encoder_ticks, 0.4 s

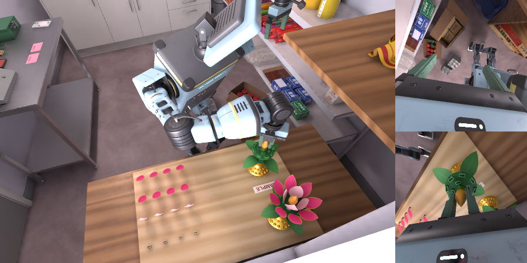R joints 135 19 -89 80 -75 99 -58, 542 -78 194, 1 0 -100, 86 50 0, 24. L joints 64 129 10 124 148 -106 33, 212 362 341, 0 0 -100, 0 -100 0, 110. Torso joints 395. Base. Camera 737 -523 890, -49 34 -81, 65 76 -7
3588,2261,1031,2954,1195,3177,1387,24,2773,3520,2163,3459,3729,837,2425,110,395,0,0,2048

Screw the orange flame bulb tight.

3617,2257,985,2948,1230,3148,1916,20,2771,3521,2164,3455,3729,836,2424,110,394,0,0,2048
